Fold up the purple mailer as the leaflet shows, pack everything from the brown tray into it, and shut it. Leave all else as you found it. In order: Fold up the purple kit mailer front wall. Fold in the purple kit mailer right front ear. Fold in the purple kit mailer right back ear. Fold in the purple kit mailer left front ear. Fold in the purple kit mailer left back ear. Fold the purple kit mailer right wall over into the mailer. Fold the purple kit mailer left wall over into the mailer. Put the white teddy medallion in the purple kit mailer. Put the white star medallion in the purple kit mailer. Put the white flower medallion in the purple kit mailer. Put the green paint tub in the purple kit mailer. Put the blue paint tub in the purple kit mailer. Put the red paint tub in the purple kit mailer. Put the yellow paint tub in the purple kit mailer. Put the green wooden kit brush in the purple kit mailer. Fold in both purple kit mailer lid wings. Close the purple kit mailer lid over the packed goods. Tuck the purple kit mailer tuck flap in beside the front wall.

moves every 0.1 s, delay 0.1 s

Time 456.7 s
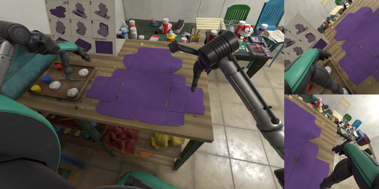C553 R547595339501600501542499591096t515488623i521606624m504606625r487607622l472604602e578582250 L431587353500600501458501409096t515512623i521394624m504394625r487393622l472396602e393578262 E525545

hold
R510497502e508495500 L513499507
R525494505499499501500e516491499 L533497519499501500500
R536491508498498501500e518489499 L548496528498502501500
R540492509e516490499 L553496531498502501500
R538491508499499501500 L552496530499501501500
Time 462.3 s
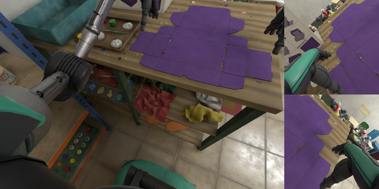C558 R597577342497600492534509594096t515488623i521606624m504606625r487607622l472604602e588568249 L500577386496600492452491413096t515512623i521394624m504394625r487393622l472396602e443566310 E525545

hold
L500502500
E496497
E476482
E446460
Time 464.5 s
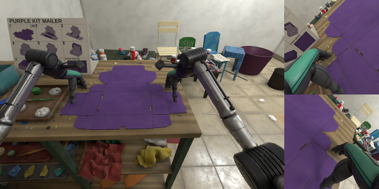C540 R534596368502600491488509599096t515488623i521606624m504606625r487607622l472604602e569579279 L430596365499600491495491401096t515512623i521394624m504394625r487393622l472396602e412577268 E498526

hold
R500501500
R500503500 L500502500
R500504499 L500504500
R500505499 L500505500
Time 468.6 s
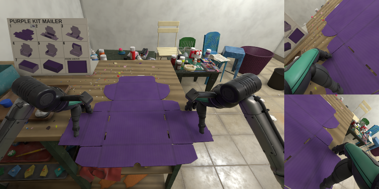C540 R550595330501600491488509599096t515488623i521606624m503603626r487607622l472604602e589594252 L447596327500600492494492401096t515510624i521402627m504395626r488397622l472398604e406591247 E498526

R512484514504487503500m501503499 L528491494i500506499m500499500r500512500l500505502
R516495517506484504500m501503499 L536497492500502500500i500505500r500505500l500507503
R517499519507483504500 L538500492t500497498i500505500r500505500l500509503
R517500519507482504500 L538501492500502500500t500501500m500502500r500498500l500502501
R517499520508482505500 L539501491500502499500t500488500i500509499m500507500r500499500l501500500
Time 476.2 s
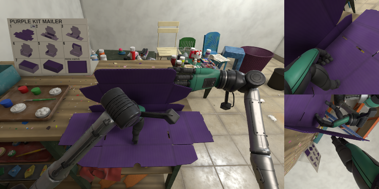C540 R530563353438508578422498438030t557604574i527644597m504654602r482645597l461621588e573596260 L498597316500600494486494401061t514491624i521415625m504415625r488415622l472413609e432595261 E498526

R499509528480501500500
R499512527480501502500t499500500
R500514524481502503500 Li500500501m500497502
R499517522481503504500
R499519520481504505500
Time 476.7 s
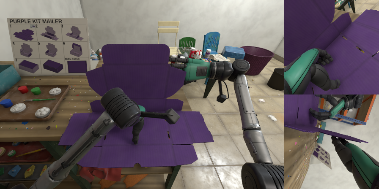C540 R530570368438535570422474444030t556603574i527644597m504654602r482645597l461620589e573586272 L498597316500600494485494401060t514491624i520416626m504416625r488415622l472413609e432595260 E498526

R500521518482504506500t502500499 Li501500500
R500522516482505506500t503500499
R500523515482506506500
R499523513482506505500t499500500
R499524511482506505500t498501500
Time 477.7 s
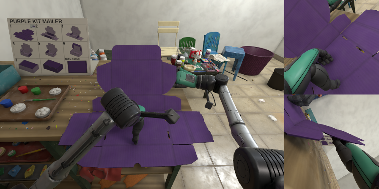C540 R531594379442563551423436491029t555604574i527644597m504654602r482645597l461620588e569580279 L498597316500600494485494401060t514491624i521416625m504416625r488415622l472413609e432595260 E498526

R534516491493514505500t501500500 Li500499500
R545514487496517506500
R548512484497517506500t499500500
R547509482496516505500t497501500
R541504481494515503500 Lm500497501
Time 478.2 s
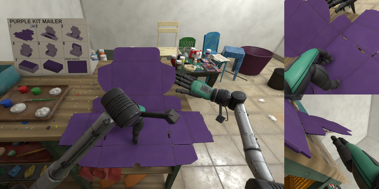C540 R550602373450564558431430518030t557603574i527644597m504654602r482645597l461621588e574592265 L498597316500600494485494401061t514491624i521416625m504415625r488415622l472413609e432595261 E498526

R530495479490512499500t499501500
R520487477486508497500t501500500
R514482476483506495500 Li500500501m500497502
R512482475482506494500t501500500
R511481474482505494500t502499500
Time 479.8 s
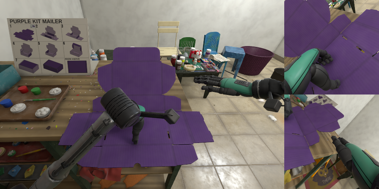C540 R570588346475594525435465567029t556604574i527644597m504654602r482645597l461621588e596592247 L498597316500600494486494401060t514491624i520416625m504415625r488415622l472413609e432595260 E498526

hold
Lm500497501
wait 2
R484491492499502499500 L499497500497502500500t501505501i500494501m499491502r500495500l501498500
R469483485497503498500 L498489500498505500500t501510500i500488500m499485501r500490500l501494499
R468483486 L495488502499512499500i500490500m499484500
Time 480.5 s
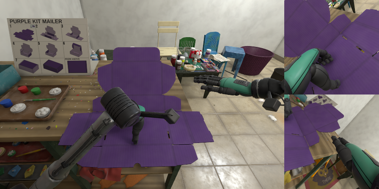C540 R568587345476594525436465568029t556604574i527644597m504654602r482645597l460621588e595593247 L497597316499600493485493401063t515492624i521414625m504414625r488414622l472412609e432595261 E498526

R478489491499501499500 L491492504500520499500i500496500m500497499l500494498
R484494495 L489496505501525499500m500503499
R487495497500499500500 L489498505501527498500m501505500l499497499
R487495498 L489499505501528498500
R487495498 L489499506501528498500
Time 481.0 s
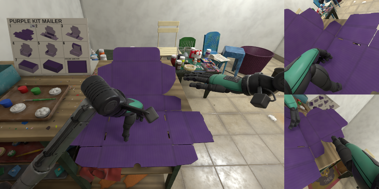C540 R556581340478595524436468570029t556604574i527644597m504654602r482645597l460621588e594593248 L493593318498600494452493413081t515501624i521405626m504404625r488405622l473404607e426592261 E498526

R487494498 L490499505501527498500
R487494498500499500500 L489499505501527498500
R487495498 L489499505501527498500
R487495498500499500500 L489499506501527498500
R486495498 L490499505501527498500
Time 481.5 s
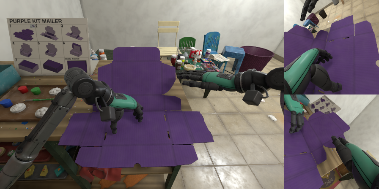C540 R549579339478595523436468569029t556604574i527644597m504654602r482645597l460621588e593593250 L488593321498600497416497446081t515501624i521405626m504405626r488405622l472404607e419589261 E498526

R486495498 L489499505502528498500
R487495497500499500500 L489498505502528498500
R488495497e493501505 L490499505501525498500
R492496499 L494499503500516499500
hold
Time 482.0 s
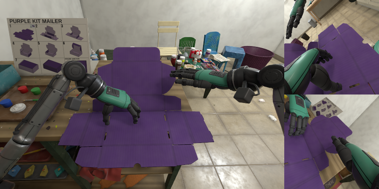C540 R543576338478595523435468569029t556604574i527644597m504654602r482645597l460621588e591593252 L483592324501600500400501492081t515501624i521405626m504405626r488405622l472404607e417585265 E498526

L500500500500501500500
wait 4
R500500499
hold
hold
hold
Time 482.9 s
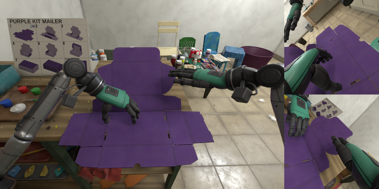C540 R542576338478595523435468568029t556604574i527644597m504654602r482645597l460621588e590593253 L482592324501600500400501497081t515501624i521405626m504405626r488405622l472404607e417584266 E498526

Rt503498501i499498502m500499501
Rt518481512i496490511m500477517r501491508l500500499
Rt521452530i492481518m499430522r503451523l502480513
Rt500425544i491473521m501400489r506409504l511440511
Rt457411539i493473516m502420458r507412464l517423482
Rt446430520i497481509m502463456r505449451l513446459
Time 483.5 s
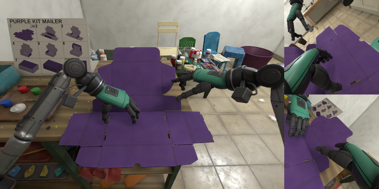C540 R542576338478595523435468569030t571545612i518619618m505562612r487569614l468576604e590593253 L482592324501600500400501497081t515501624i521405626m504405626r488405622l472404607e417584266 E498526

Rt459459504l510480465
Rt483482497m501498493l505498486
Rt491493498i499503499m500500495r500500494l502500494
Rt493497499l501501496 B496501500
B484502500
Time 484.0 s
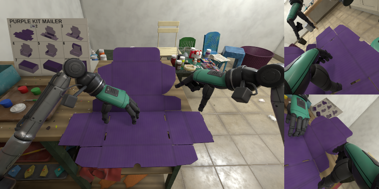C540 R542576338478595523435468569070t519488623i515603625m506543575r490540568l479539561e590593253 L482592324501600500400501497081t515501624i521405626m504405626r488405622l472404607e417584266 E498526

L499499498 B469504501
R500496494 B460505501
B463505501
B475503500
hold
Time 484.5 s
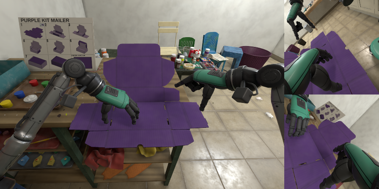C539 R542575339478595524435467568072t515488623i515606624m506544574r490540566l479539560e591593256 L482592325501600501400501497081t515501624i521405626m504405626r488405622l472404607e418584270 E498526

hold
hold
hold
hold
hold
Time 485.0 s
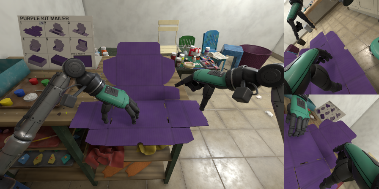C540 R542576338478595523435468568072t515488623i515606624m506544574r490540566l479539560e590593253 L482592324501600500400501497081t515501624i521405626m504405626r488405622l472404607e417584266 E498526

hold
hold
hold
hold
R492510481502495502500t500502501i500498501 L502500511
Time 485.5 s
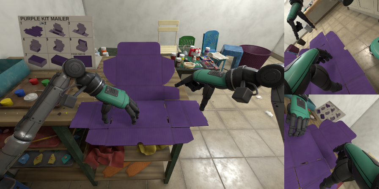C540 R542576338478595523435468569072t515488623i515606624m506544574r490540566l479539560e590593252 L482592324501600500400501497081t515501624i521405626m504405626r488405622l472404607e417584266 E498526

R484521463503490504500t500507502i500493502 L503502523
R480526453504488504500t500512501i500489501 L504502529
R479525453504488504500t500513501i500488501 L504501529
R476525457503490504500i500489495e491515453 L504502525
R473524463502494503500i500488487e487512457 L503504519
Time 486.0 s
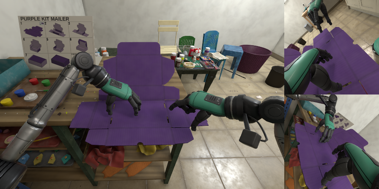C540 R534585321469592524427461556056t515498624i515594625m506544574r490540566l479539560e590600235 L483593335501600499400501497081t515501624i521405626m504405626r488405622l472404607e422580272 E498526

R467523471501500502500i501488483e484510464 L501506511
R463522479500505501500t500500497i501495491e481509470 L500506505
R463521484499508500500t500504493i501497494e478508475 L500509501
R467519488500508499500t500510486i500499498e478506478 L500510500
R475516493500507500500t500511484 L500512499
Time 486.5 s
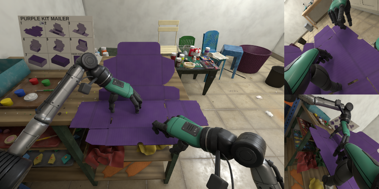C540 R516598307467591527430458558038t516507621i516578608m506544574r490540566l479539560e581606217 L484597340501600500400501497081t515501624i521405626m504405626r488405622l472404607e425578274 E498526

R483514498500506500500t500510496i500495498m500500499r500500499l500500499 L500512499
R492509500500504500500t499497502i500500499m501500500 L500511499
R497504501t500500498
Rt500505496i501496499m500500499r500500499l500500499 Lt500499501m500499501
Rt500500496i500501501m499500500r500500501l500500501 Lt500498501
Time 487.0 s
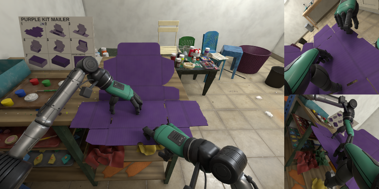C540 R510603306469591529434458563030t516515611i516577607m507544574r490540565l479539559e574607212 L484598341502600501400502497081t515502624i521405626m504407625r488405622l472404607e425579274 E498526

Rt500499500i500500501r500500501
Rt500498498i499503501m500500501 Lt500497500
R500500502 Lm499498501
R500500503
Ri500501500
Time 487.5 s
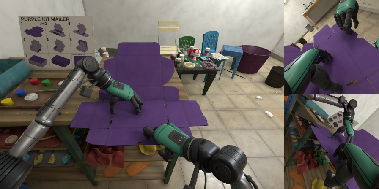C540 R510603306469591529434458562029t516516608i516577607m506544574r490540566l479539560e574607212 L484598341501600501400501497081t515502624i521405626m504407625r488405622l472404607e425579274 E498526

Lt500497501m500497502
Lt500496501
hold
R500501506
R499501514
R499500520
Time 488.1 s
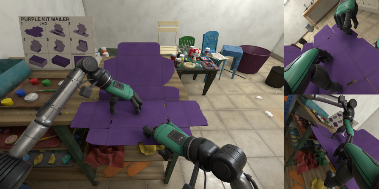C540 R510603307469591529434458562029t516516607i516577607m506544574r490540566l479539560e574607213 L484598341502600501400502497080t515501624i521405626m504406625r488405622l472404607e425580274 E498526

R499498521500501500500 Lm500497501
R499492516500503500500
R500484510500507500500
R501479508500509500500t500501499 L499511500
R501477510500509500500e496500517 Lt500496501m500496501
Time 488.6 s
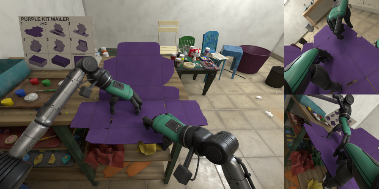C540 R510601315470591530436458564030t517515608i516577607m506544574r490540566l479539560e571608221 L484598341502600501400502497080t515501624i521405626m504406625r488405622l472404607e425580274 E498526

R500477513500509500500t499502498e499499522
R501479516500509500500e499498525 Lt500496500
R500482519500509500500t498503498e500497527 Lt500498500m500498500
R500485522500510499500e500496528 Lt500495500i500503500m500501500
R501489524500510499500e498496526 Lt500490501i500506500m500503500
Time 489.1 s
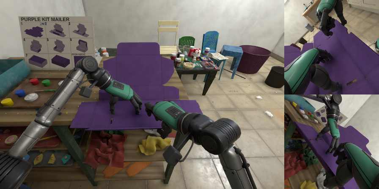C540 R510590321476591535449458575030t517515607i516577607m506544574r490540566l479539560e570608231 L484598341501600501400502497080t515501624i521405626m504405625r488405622l472404607e425579274 E498526

R501493525500509500500e500495525 Lt500491501i500504501
R500497525500509500500e501495522 L499511499499501500500t500493501m501502501
R500501526500508500500 Lt500495500i500500501
R500506525500506500500t499502498 Lt500497500i501499499m501501500
R501510524
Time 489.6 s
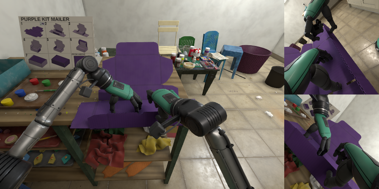C540 R511587333482591538461458582029t516516607i516577607m506544574r490540566l479539560e569606242 L484598341501600501400501497078t515500625i520408626m503406625r488405622l472404607e425579274 E498526

R501511519501502500500 Lt500498500m501500500
Li500499500
Rt498500499 Lt500498501
hold
R500502503t498499500 Lt500499501
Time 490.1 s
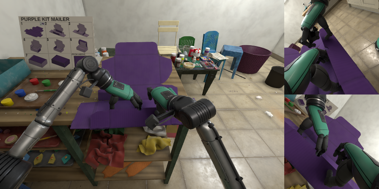C540 R511590340483590539464457583027t516518606i516577607m506544574r490540566l479539560e568605244 L484598341501600501400501497078t515501624i521408625m503406624r488405622l472404607e425579274 E498526

R500499497500499500500 Lt500499500i500499500
R500492485500498500500t499498500
R500491474499495500500
R499495469499491500500t500498500
R500498472499488499500
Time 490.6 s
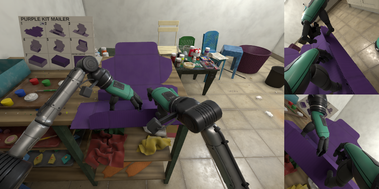C540 R511587333482590539462457582028t515517606i516577607m506544574r490540566l479539560e569606242 L484598341501600501400501497079t515501624i521407625m503407624r488405622l472404607e425579274 E498526

R502497478497487498500
R503494485495487497500t501499500
R504489491493486495500t501500500
R505486494492486494500
R506484495492486494500
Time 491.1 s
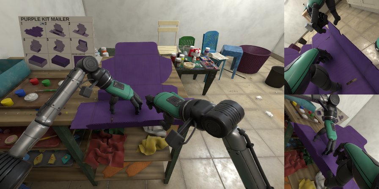C540 R512585322479593529442464573029t515516607i516577607m506544574r490540566l479539560e577603243 L484598341501600501400501497079t515501624i521407625m503407624r488405622l472404607e425579274 E498526

R504488497494489496500
R502494499
hold
R500500501499500500500
hold
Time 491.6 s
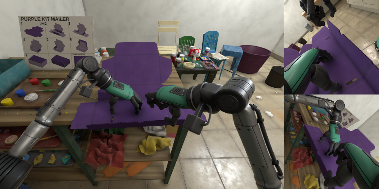C540 R514580320481596519430474566029t516516607i516577607m506544574r490540566l479539560e579599252 L484598341501600501400501497079t515501624i521407625m503407624r488405622l472404607e425579274 E498526

hold
R520501496499495498500t499494507i499505507
R540502490498489497500t499490513i499511516
R550503486497486497500t499488515i499512516
R550503486497486496500t499492510e524495484
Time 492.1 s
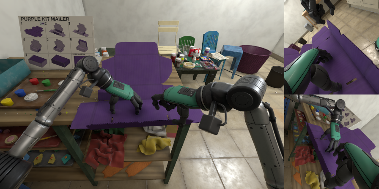C540 R521580318483597516425477562038t515511614i515584617m506544574r490540566l479539560e584598250 L484598341501600501400501497079t515501624i521407625m503406624r488405622l472404607e425579274 E498526

R549503487497487496500t501495505i500502503e521494486
R549504487497487496500e520493487
R548505488497486496500e527487487
R542508492497486495500e530482488
R524519504497486495500t499500500e520486497
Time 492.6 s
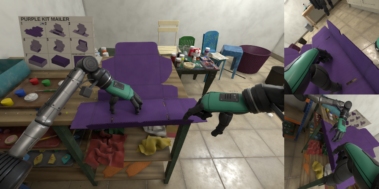C540 R546582310486599508411484543050t516502625i515591626m506544574r490540566l479539560e596595242 L484598341501600501400501497079t515501624i521407625m503407624r488405622l472404607e425579274 E498526

R506529515497487496500e505494508
R497526523498492497500
R496515525
R496504525
R495498524
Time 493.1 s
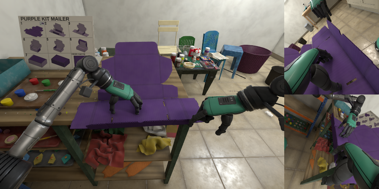C540 R552592317492600502404491527051t515502625i515591626m506544574r490540566l479539560e600590245 L484598341501600501400501497079t515501624i521407625m503407624r488405622l472404607e425579274 E498526

R493496524500500500500
R490496523i500501499
R486497521i500502499
R482498518i500503499
R479499513
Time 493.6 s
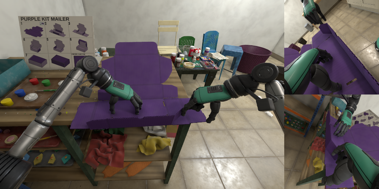C540 R548591327492600502404491527050t515502625i515590626m506544574r490540566l479539560e596587256 L484598341501600501400501497079t515501624i521407625m503407624r488405622l472404607e425579274 E498526

R476500508
R475501502i500503500
R475503498
R477505493
R479506489
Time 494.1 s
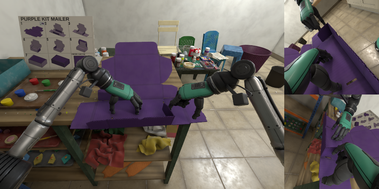C540 R537590331492600502404491527051t515502625i515592625m506544574r490540566l479539560e590588261 L484598341501600501400501497079t515501624i521407625m503407624r488405622l472404607e425579274 E498526

R482508486
R486509485
R492506490i500500499
R497503496
hold
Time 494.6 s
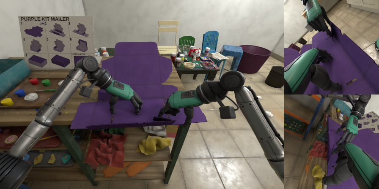C540 R528594324491600503404491527051t515502625i515593625m506544574r490540566l479539560e589591257 L484598341501600501400501497079t515501624i521407625m503407624r488405622l472404607e425579274 E498526

Ri500500501
R501500502i500497499
R510493509t500503498i500490489
R523484517t501508492i501487484
R535483515t501512484i501496492
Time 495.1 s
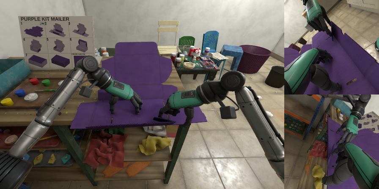C540 R529593325491600503404491527047t515503624i515587622m506544574r490540566l479539560e589591258 L484598341501600501400501497079t515501624i521407625m503407624r488405622l472404607e425579274 E498526

R541489509t500508487i500499496e512491499
R540495515499505498500t500504500i501494497m500500499r500500499l500500499e510492501
R535498529498512496500t500497503i500499499m501500500r499500500
R529500541497516494500t500501498i500500501m501500500
R525500546498518494500t500507494i500497500m500500498r500501498l500500499
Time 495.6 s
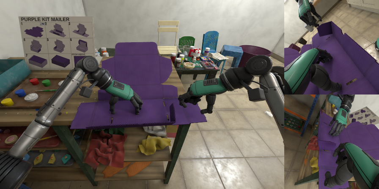C540 R548587334494600502406493535031t516514615i516577610m506544574r490540566l479540559e594585261 L484598341501600501400501497079t515501624i521407625m503407624r488405622l472404607e424579274 E498526

R516502550498517494500t500513494i501490497m500500497r500500497l501500497
R505506554497516495500t500511497i501489497m500500497
R496508557497515495500t500494500i500505499m500500502r500500502l500499502
R492509557498515495500t500491499i499509499r500500502l500500502
R488509548499514496500t500491500i499509500r500500502l500500502
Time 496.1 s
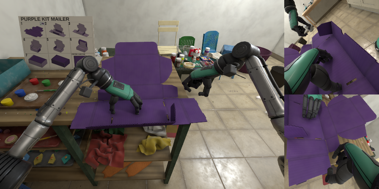C540 R556588357502600497419503558016t516525608i517569609m507544571r490540563l479540557e588574276 L484598341501600501400501497079t515501624i521407625m503407624r488405622l472404607e424579274 E498526

R483509537499513496500
R476510520500511497500
R470509505501509499500
R475508491501506500500
R485503483
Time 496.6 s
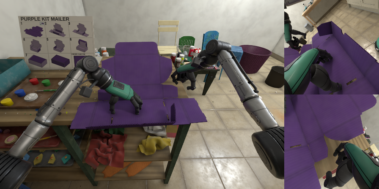C540 R546593374506600493435509575032t516515608i516579609m507544574r490540566l479539559e577568284 L484598341501600501400501497079t515501624i521407625m504407624r488405622l472404607e425579274 E498526

R492499478
R495496477500501500500
R496493478500502500500
R497489480500503500500
R494488481499504500500
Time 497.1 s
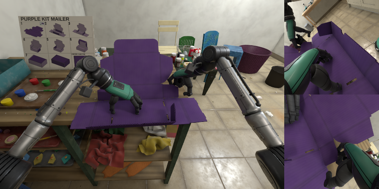C540 R541592363505600494438508578032t516515608i515580609m507544574r490540566l479539559e581576278 L484598341501600501400501497079t515501624i521407625m503407624r488405622l472404607e425579274 E498526

R491488482499505500500i500499500
R486490483499505500500
R483492485499504500500
R478496489499504500500i500498500
R476497493500504500500
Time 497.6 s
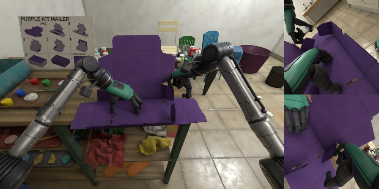C540 R536586354505600493445508583032t516515608i515580609m507544574r490540566l479539559e582579275 L484598341501600501400501497079t515501624i521407625m503407624r488405622l472404607e425579274 E498526

R474500497500504500500
R475503502499505499500
R476507506499506499500
R477509509500506500500
R479512511500507500500i500501500
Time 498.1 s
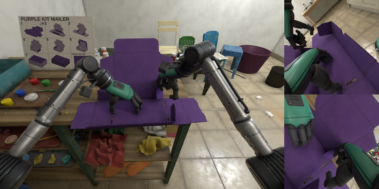C540 R525586352504600492452509587031t516515608i516578609m507544574r490540566l479539559e575580277 L484598341501600501400501497079t515501624i521407625m503407624r488405622l472404607e425579274 E498526

R482514512500508500500
R488511509500506500500
Ri500501501
Ri500501501
R500501501i500501500
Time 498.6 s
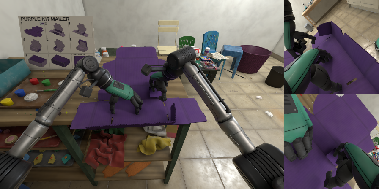C540 R516591356503600492462509592031t516515608i516578609m507544574r490540566l479539559e569580279 L484598341501600501400501497079t515501624i521407625m503407624r488405622l472404607e425579274 E498526

Ri500501500
hold
R500502501
Ri500501500
R500502501
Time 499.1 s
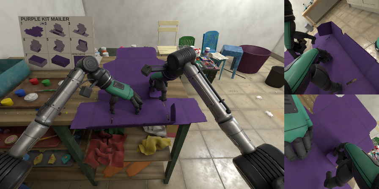C540 R516591356503600492462508592032t516515608i516580610m507544574r490540566l479539559e569580279 L484598341501600501400501497079t515501624i521407625m503407624r488405622l472404607e425579274 E498526

hold
Ri500500499
hold
R505497499500499500500t500501500i500499500
R520486493500494500500t500504499i500495499m500500499r500500499
R535479491500491500500t500508499i501492499m500500497r500500497l501500497
R543479496500491501500t501510498i502490498
